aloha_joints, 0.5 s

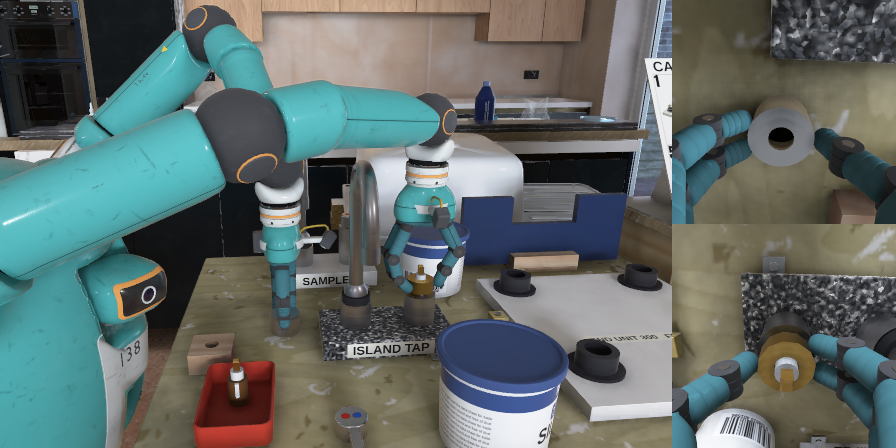R joints 124 18 -114 41 -42 85 35, 563 10 1084, 0 0 -100, -100 -7 0, 36, tips 0 -27 145, 12 25 146, -12 27 147. L joints 143 41 -125 115 -48 48 -22, 357 51 1021, 0 -1 -100, -2 -100 1, 43, tips 0 29 144, 12 -31 146, -12 -30 146. Torso joints 485. Base. Camera 357 -698 1395, 10 95 -30, 99 -11 0
[2.494, 0.710, -2.183, 2.012, -0.836, 0.834, -0.391, 0.34, 0.000, 0.029, 0.144, 0.012, -0.031, 0.146, -0.012, -0.030, 0.146, 2.158, 0.310, -1.996, 0.719, -0.732, 1.479, 0.605, 0.29, 0.000, -0.027, 0.145, 0.012, 0.025, 0.146, -0.012, 0.027, 0.147, 0.485, 0.000, 0.000, 0.000]

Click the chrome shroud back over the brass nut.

[2.482, 0.698, -2.191, 2.016, -0.851, 0.813, -0.380, 0.19, 0.000, 0.019, 0.143, 0.012, -0.022, 0.145, -0.012, -0.022, 0.145, 2.196, 0.287, -1.971, 0.568, -0.725, 1.620, 0.546, 0.42, 0.000, -0.036, 0.146, 0.012, 0.036, 0.147, -0.012, 0.036, 0.147, 0.485, 0.000, 0.000, 0.000]
